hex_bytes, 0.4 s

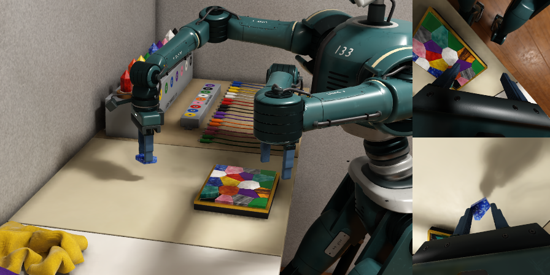R -135 639 1569, 1 100 1, -35 0 94, 42. L 179 592 1401, -1 100 0, 38 1 -92, 93. Base. Camera 715, 1 35 94, 100 -3 0

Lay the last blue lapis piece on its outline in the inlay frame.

5B734B8108058023F5AC7731A566D880080080000D800800800
